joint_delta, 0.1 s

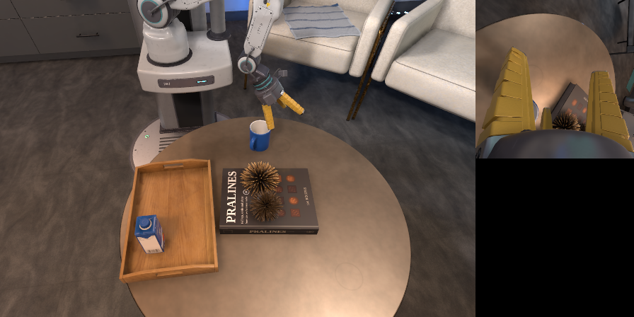R joints -67 63 133 -52 104, 221 388 572, 23 54 -81, 53 63 57, 101. Torso joints 315. Camera 998 127 1258, -66 7 -75, 12 99 -1

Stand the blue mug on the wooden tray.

R503477491580550500
